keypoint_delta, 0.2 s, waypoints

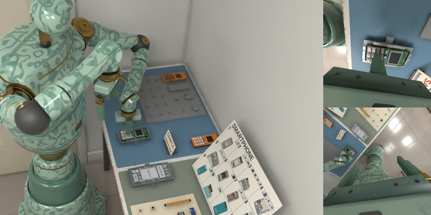R -105 955 998, -1 100 0, -31 0 -95, 110. L -54 1424 1313, 0 100 0, 98 0 22, 0. Base. Camera 1465, 5 69 72, 100 -7 0

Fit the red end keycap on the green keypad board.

R500500500 L501500498 B500500500
